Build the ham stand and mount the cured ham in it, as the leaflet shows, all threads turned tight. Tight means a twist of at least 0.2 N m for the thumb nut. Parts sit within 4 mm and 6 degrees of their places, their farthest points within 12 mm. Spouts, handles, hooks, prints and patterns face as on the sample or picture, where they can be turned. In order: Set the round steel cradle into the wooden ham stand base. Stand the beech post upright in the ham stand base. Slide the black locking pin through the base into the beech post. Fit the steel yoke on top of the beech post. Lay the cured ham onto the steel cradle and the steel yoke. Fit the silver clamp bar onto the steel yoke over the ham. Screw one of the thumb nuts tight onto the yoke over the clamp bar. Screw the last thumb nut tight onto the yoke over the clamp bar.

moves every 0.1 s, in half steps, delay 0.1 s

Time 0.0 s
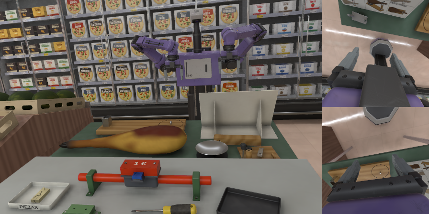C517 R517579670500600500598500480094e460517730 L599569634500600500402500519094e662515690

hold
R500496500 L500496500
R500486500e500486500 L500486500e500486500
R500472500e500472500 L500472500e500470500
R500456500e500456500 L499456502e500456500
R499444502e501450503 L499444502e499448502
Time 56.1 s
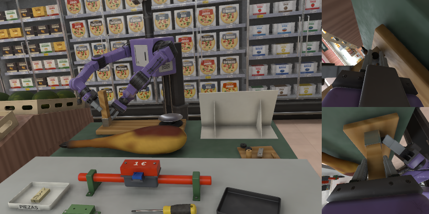C517 R402607631565575488518500598045e386543715 L407628640442554439575565486035e466563603

R502504501500510500500
R502502501500510500500
R502502501501510498500
R500502500
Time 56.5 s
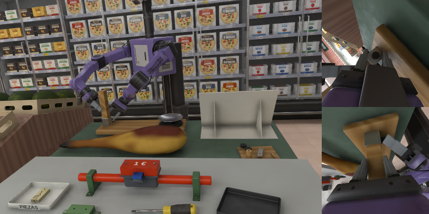C517 R402607631563576486521500598045e385543717 L406628640442554439575565485043e466563602

hold
hold
R500502500501504498524
R500500500500500500500
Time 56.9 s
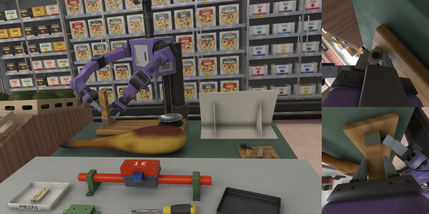C517 R402607631563576486521500598051e385543717 L406628640442554439575565485043e466563602

R500498500
hold
hold
hold
hold
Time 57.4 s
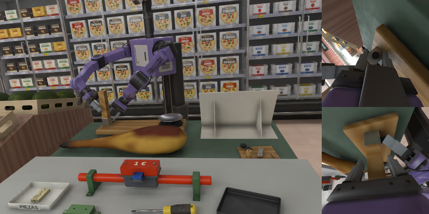C517 R402607631563576486521500598069e385542717 L406628640442554439575565485043e466563603

R493492501 L503498512
R485480505 L511490524
R470460509 L534478527503500499500
R461444516 L558466516503498497500
R456424527500504500500 L582460491504496495500
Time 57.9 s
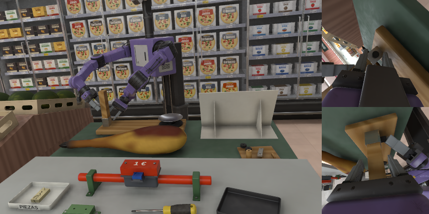C517 R399603632563576486521501598069e384539719 L410625643442554439575565486044e464560603

R459410535500508500500 L592452467503496493500
R461398546500512500500 L584446440503496493500
R463392552500512500500 L564438425502496494500
R466388555501512498500 L534432410502496496500
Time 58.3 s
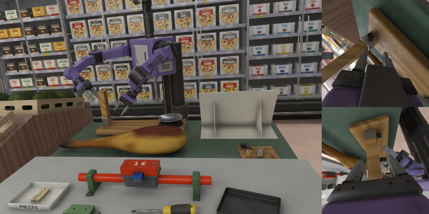C517 R392589637563576483525501597069e379533726 L423618639445558440577562488044e468554596

R466388555501512498500 L507430403
R466388555501512498500 L481430396
R466388555500514500500 L468434395
R466390555500514500500 L461436397499500502500
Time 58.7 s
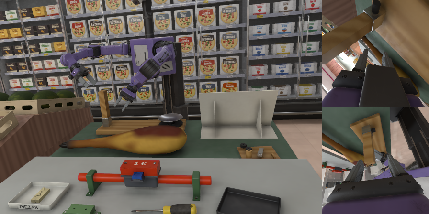C517 R385566648561576477534501594069e375521743 L426604620447559440579561490044e491542580

R465390557501514498500 L459436398498500504500
R466390555501512498500 L459436398496502505500
R467394551501512498500 L459436398496502505500
R474414541500510500500 L460436396496502505500
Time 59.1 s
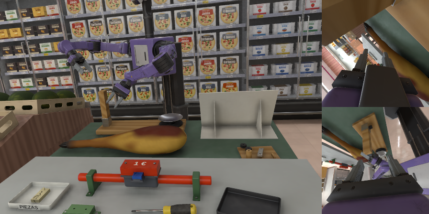C517 R379549657559576472541501591069e375514751 L419594604446558440578562490044e503537577

R481440529 L460436396498502506500
R490468518 L461438397
R495488507503502499500 L465440403498502504500
L473452421497502503500
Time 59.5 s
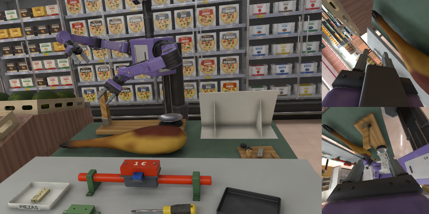C517 R375536663558576470545501589069e376509756 L411581583443556439576564488044e515532577

R498502499500500500500 L480466444497502503500
R500500500 L489482469
L497492488
hold
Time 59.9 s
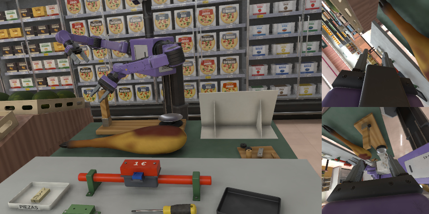C517 R375536663558576470546501589069e376509756 L408576573442554439575564486044e517530577

hold
hold
B500500499
B500500490
B500500473
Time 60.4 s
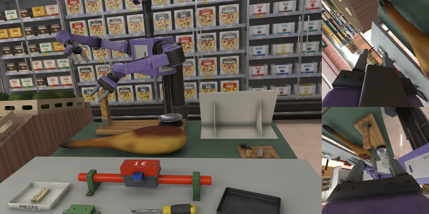C517 R375536663558576470546501589069e376509757 L408576573442554439575565486044e516530577

R498500504 L498498504 B500500454
L495498507 B500500441
B500500437
B500500440
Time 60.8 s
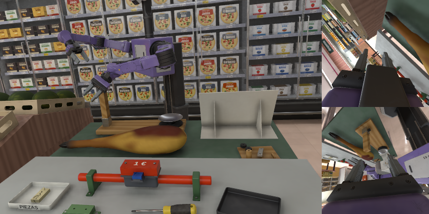C517 R370536680553576462557501582069e385509774 L390576586434554448572565475044e495530575

B500500450
B500500466
L504500495 B501500485
R502500494 L504500495 B509500498
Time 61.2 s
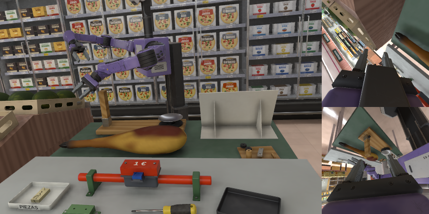C517 R367536697548576455568501574069e392509786 L374575601428554456569564466044e480530575

B523500502
L495504496 B539500501
B550500500
B555500500
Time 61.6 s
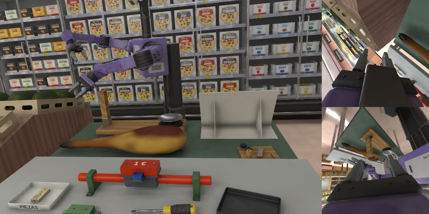C517 R358535693547576456568501574069e378509781 L365575597428553456568565466044e467530571

R491504501501500498500 B553500500
B544500500
B529500500
B512500500
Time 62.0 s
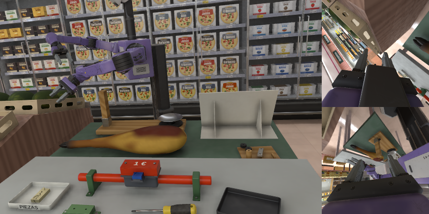C517 R335537687548576456568500574069e361509776 L343576591428554456569564467044e449530566

B502500504
B499500512
B499500523
R496502494 L498502495 B500500532
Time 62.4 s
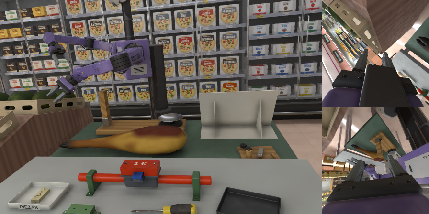C517 R336536686548576456567501575069e359509775 L345575590428554455569565467044e450530566

B500500541
B500500549
R504498500 L504500500 B500500556
L506498501 B500500562
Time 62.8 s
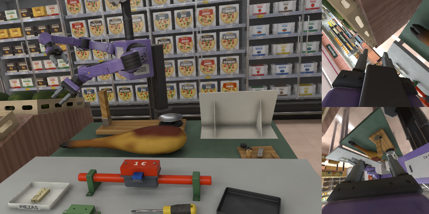C517 R338537668554576463556500583069e349509758 L360576575435554446573564477044e472530566

R503498499 B500500568
B500500574
L501500498 B500500579
B500500582
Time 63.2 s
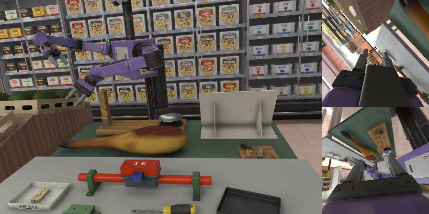C517 R348536644560576475538500592069e340509733 L388576557447554434576565492044e501530571

B500500584
B500500585
B500500585
B500500584
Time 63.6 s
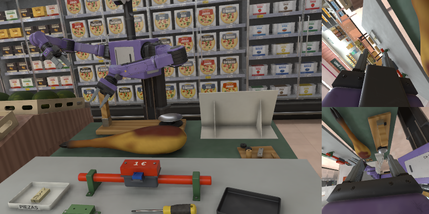C517 R366536618564576490514500599069e336509702 L426576544465554423576565511044e532530585

B500500582
B500500580
B500500576
B500500571
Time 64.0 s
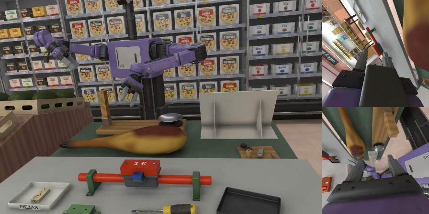C517 R388536598565576506491500600069e339509673 L464576540484554417571565528044e557530605

B500500565
L497500501 B500500558
B500500551
B500500543
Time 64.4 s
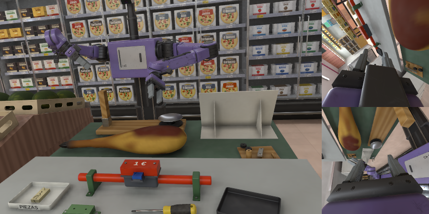C517 R408536586563576518473500596069e346509652 L494576543499554416564565541044e572530623

R497500501 B500500535
L497498501 B500500525
R497500503 B500500516
R495500502 L494498499 B500500507
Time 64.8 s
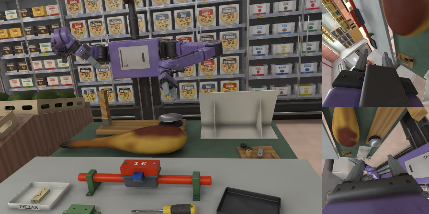C517 R419536582561576523464500593069e350509644 L508576547507554416561565546044e577530631

hold
hold
L500500500
hold
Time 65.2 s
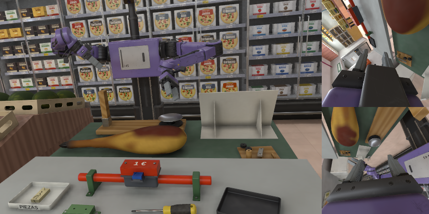C517 R420536582561576524463500593069e351509643 L509575547508554416560565547044e578530632

hold
L515492506503504497500
L534482512508508492500
L566468524513514486500
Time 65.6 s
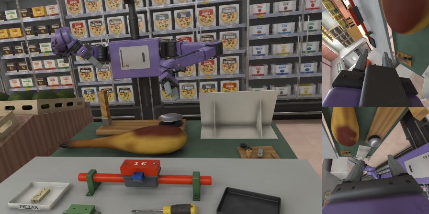C517 R420536582561576524463500593069e351509643 L510575547508554416561564547044e578530632

L592460535517518481500
L609460546520522478500
L614468553525526478500
L615480557527528477500
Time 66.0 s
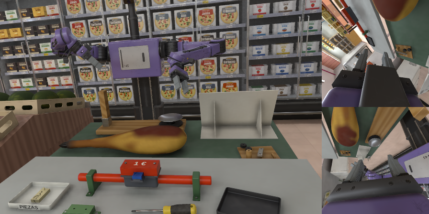C517 R420536582561576524463500593069e351509643 L527568554505563422573551545044e589529654

L614490559528528479500
L615500562528528479500
L616510565530530480540
L614518568529530482540e498504591
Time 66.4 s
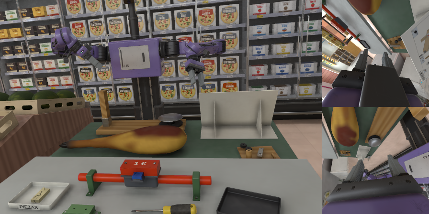C517 R420536582561576524463500593069e351509643 L547567565501575433586533538046e592532674

L614526570531530483532
L612534569530530485500
L610540568530532485500
L609548566530532487500
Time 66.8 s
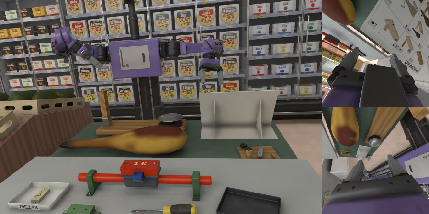C517 R420536582561576524463500593069e351509643 L565571576498584446594519527094e591532685

L609552566530532487500
L607556565531532489500
L605558564531532489500
L604562562529532488500e499478497
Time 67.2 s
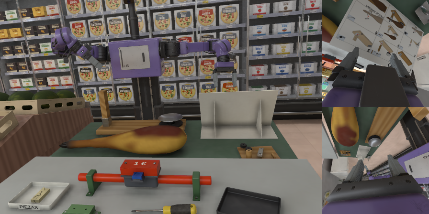C517 R420536582561576524463500593069e351509643 L587581589496594466599508508094e589530692

L603566559529532488500e502476490
L602570556528532490500
L601572554525534491500
L600572551525534491500
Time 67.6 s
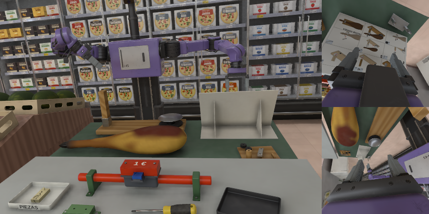C517 R420536582561576524463500593069e351509643 L603591599496598481600502491094e590527691

L594570549524532490500
L577556539520526493500
L555540528513518495500
L531522515508510497500
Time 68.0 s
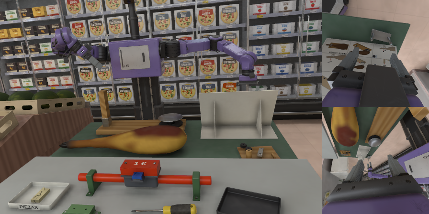C517 R420536582561576524463500593069e351509643 L621605608498600498596501471094e591526683

L511508505503504497500
L502500501
hold
hold
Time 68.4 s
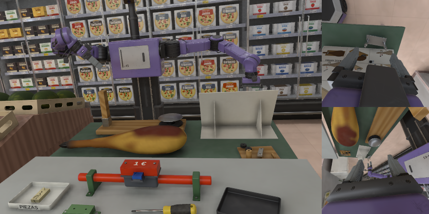C517 R420536582561576524463500593069e351509643 L624607610500600500595500468094e591527682

L500508500
L500520500
L502536501
L504550502
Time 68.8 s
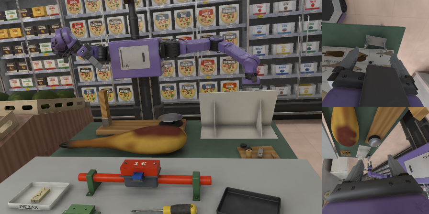C517 R420536582561576524463500593069e351509643 L624609610500600500595500468094e591527682

L504558502501498498500
L502562501
L502556501
L500548500
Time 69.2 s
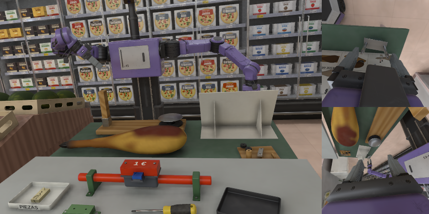C517 R420536582561576524463500593069e351509643 L625619610500600501595500469094e592529679

L500534500
L500522500
hold
hold
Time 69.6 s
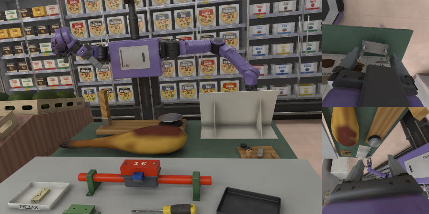C517 R420536582561576524463500593069e351509643 L625625610500600501595500469094e592530676

hold
L499500502500500500460
L499500502500500500460
L499500502500500500490
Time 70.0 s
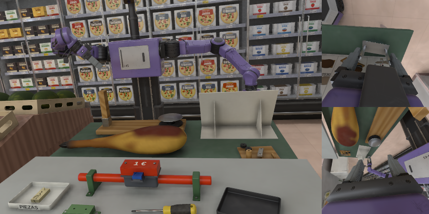C517 R420536582561576524463500593069e351509643 L625625610500600501595500469086e592530676

L500500500500500500490
L500500500500500500490
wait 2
L500490500
L500476500
L498452499
L494434499e499482528
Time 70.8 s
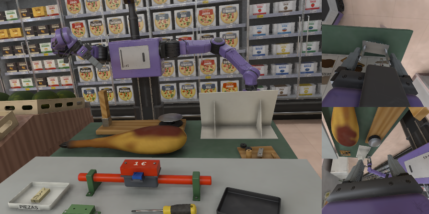C517 R420536581561576524463500593069e351509643 L625624610500600501595500469086e592530676

Re500496500 L480424500498502499500e497478532
L461426501498504499500
L433438500500508500500
L406448497499510502500
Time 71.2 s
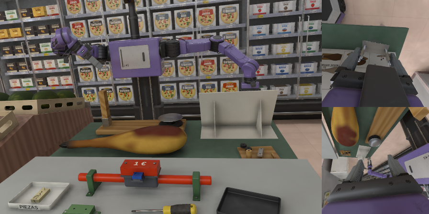C517 R420536582560576524463500593069e351509643 L622613610501600500595499468086e591527682

L387456495499512502500
L376460495499514502500
L372460495502516501500
L370462495501516503500
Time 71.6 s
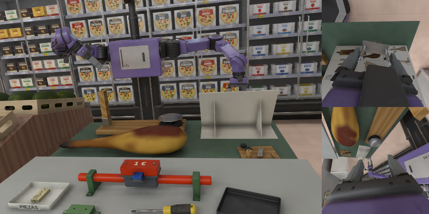C517 R420536582561576524463500593069e351509643 L601604609501600500592499460086e590524689

L372462494499516502500e499492497
L372462494499518502500e500492489
L372462495500520500500
L370462495500520500500
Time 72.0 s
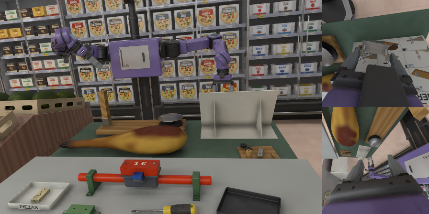C517 R420536582561576524463500593069e351509643 L578597607500600500587500450086e590523688

L370462495499520502500
L370462495499522502500
L372462495501522503500
L372462495500524500500
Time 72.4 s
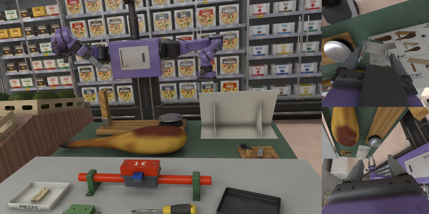C517 R420536582561576524463500593069e351509643 L555591607500600500580499440086e591525680

L371462497499524502500
L372462500499526502500
L372462500499526502500
L373462502500528500500
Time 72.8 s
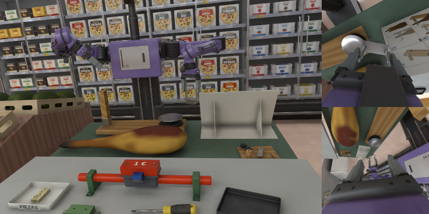C517 R420536582561576524463500593069e351509643 L533584606500600500570500428086e591528663

L372462504500528500500
L374464505500528500500
L373464507499528502500
Re500498500 L372464509499530502500e428506374
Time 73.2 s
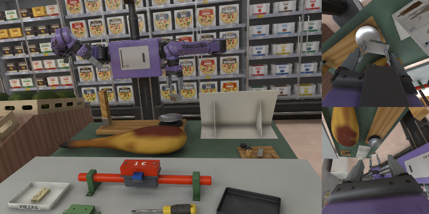C517 R420536582561576524463500593069e351509643 L510578607500600500556500417086e583529640

L373462513499530502500e413504378
L374464516502530501500
L373464518502530501500
L374464520499532502500
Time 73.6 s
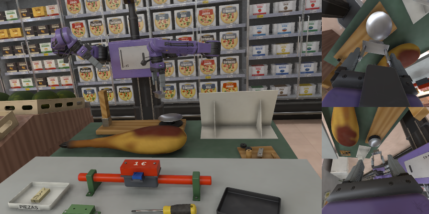C517 R420536582561576524463500593069e351509643 L490573608500600500542500409086e571530624

L374464525499532502500
L375464527499532502500
L375466529499530502500e371480445
L376466532499530502500e370480458
